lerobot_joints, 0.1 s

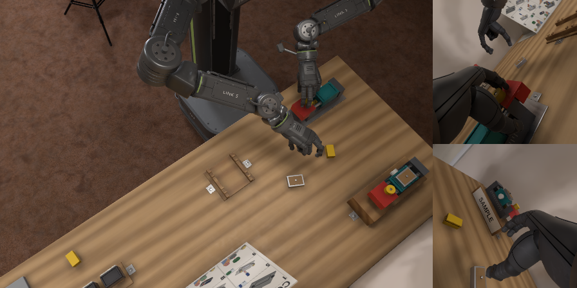R joints 109 54 -126 106 36 -25 59, 608 -204 925, 36 0 -93, 80 51 32, 62, tips 12 2 105, 20 76 105, 5 76 105, -9 34 55, -18 32 50. L joints 86 22 -109 122 16 -67 93, 458 -69 877, 29 -17 -94, -81 48 -34, 59, tips 13 -5 105, 21 -72 106, 6 -81 106, -8 -34 55, -18 -33 50. Torso joints 665. Base. Camera 789 -659 1955, -31 23 -92, 59 80 0
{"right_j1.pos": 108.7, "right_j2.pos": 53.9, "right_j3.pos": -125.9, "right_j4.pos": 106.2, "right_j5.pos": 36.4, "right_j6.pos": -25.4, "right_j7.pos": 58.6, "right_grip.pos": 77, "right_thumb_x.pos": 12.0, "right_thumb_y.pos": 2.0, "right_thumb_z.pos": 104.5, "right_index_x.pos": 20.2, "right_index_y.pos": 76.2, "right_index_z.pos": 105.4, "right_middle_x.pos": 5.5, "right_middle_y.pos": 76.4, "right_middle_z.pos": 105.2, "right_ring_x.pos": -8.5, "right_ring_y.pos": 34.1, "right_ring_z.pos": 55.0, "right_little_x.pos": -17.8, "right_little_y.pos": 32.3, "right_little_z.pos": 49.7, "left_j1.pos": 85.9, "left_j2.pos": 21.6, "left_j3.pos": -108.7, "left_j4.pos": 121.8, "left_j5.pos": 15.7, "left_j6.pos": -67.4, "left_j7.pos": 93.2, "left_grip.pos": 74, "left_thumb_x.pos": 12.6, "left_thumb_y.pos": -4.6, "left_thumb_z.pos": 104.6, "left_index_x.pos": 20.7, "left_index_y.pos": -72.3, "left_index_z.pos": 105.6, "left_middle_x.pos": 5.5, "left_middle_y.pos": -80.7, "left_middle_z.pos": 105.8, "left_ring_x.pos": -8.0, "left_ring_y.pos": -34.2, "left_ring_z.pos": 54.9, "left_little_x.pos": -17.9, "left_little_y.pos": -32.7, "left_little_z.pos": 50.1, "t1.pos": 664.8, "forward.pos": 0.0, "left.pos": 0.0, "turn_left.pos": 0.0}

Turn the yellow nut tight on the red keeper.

{"right_j1.pos": 108.6, "right_j2.pos": 53.9, "right_j3.pos": -125.8, "right_j4.pos": 106.1, "right_j5.pos": 36.3, "right_j6.pos": -25.4, "right_j7.pos": 58.7, "right_grip.pos": 77, "right_thumb_x.pos": 12.0, "right_thumb_y.pos": 2.0, "right_thumb_z.pos": 104.5, "right_index_x.pos": 20.2, "right_index_y.pos": 76.0, "right_index_z.pos": 105.5, "right_middle_x.pos": 5.5, "right_middle_y.pos": 76.3, "right_middle_z.pos": 105.2, "right_ring_x.pos": -8.6, "right_ring_y.pos": 34.1, "right_ring_z.pos": 55.1, "right_little_x.pos": -17.4, "right_little_y.pos": 32.4, "right_little_z.pos": 49.7, "left_j1.pos": 87.1, "left_j2.pos": 20.1, "left_j3.pos": -108.4, "left_j4.pos": 123.6, "left_j5.pos": 17.1, "left_j6.pos": -69.8, "left_j7.pos": 94.0, "left_grip.pos": 67, "left_thumb_x.pos": 12.6, "left_thumb_y.pos": -13.6, "left_thumb_z.pos": 104.6, "left_index_x.pos": 20.0, "left_index_y.pos": -75.2, "left_index_z.pos": 105.5, "left_middle_x.pos": 5.5, "left_middle_y.pos": -81.7, "left_middle_z.pos": 105.8, "left_ring_x.pos": -8.0, "left_ring_y.pos": -34.2, "left_ring_z.pos": 54.5, "left_little_x.pos": -17.8, "left_little_y.pos": -32.7, "left_little_z.pos": 50.2, "t1.pos": 665.3, "forward.pos": 0.2, "left.pos": 0.0, "turn_left.pos": 0.0}
